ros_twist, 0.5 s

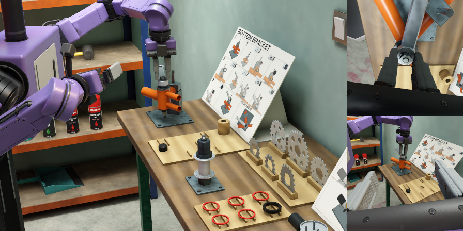R 363 -306 1214, 16 99 -7, 95 -13 29, 94. L 443 213 1035, 0 0 -100, 98 22 0, 26. Camera 697 -1582 1645, -11 92 -38, 99 11 -4

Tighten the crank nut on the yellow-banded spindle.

right_twist: {linear: {x: 0.000, y: 0.000, z: 0.000}, angular: {x: 0.00, y: 0.00, z: 0.00}}
right_gripper: {position: 0.094}
left_twist: {linear: {x: 0.001, y: -0.001, z: 0.000}, angular: {x: 0.00, y: 0.00, z: 0.45}}
left_gripper: {position: 0.000}
